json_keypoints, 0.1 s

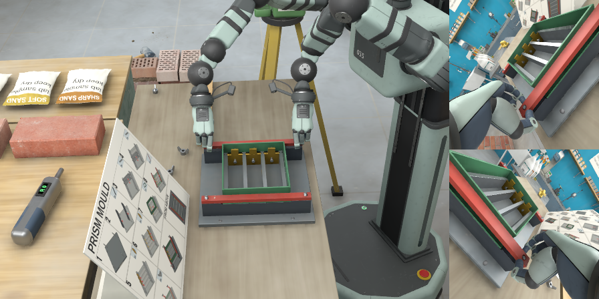R 614 -23 64, 2 0 -100, 37 93 1, 7, tips 15 25 91, 16 52 92, 5 38 53, -8 37 47. L 389 73 63, 0 -1 -100, -46 -89 1, 7, tips 15 -24 91, 16 -51 92, 5 -38 53, -8 -36 46. Base. Camera 1025 1172 1065, -28 -73 -63, -92 39 -5
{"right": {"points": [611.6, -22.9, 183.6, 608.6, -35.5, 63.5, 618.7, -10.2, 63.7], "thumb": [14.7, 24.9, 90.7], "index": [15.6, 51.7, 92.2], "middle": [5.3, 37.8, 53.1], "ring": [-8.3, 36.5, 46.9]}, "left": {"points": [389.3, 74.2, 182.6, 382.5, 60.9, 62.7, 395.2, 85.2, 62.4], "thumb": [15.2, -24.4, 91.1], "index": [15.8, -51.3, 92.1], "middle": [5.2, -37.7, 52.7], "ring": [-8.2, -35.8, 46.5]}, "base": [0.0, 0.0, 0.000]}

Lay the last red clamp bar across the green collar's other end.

{"right": {"points": [611.3, -23.9, 180.3, 609.6, -33.2, 60.3, 617.1, -14.6, 60.4], "thumb": [17.6, 41.8, 80.8], "index": [18.3, 34.8, 81.5], "middle": [5.3, 37.8, 53.0], "ring": [-8.3, 36.6, 47.0]}, "left": {"points": [388.9, 74.0, 179.5, 383.8, 64.0, 59.6, 393.1, 81.7, 59.4], "thumb": [16.2, -42.1, 81.1], "index": [18.4, -35.0, 81.3], "middle": [5.2, -37.7, 52.6], "ring": [-8.2, -35.9, 46.4]}, "base": [0.1, 0.1, 0.000]}
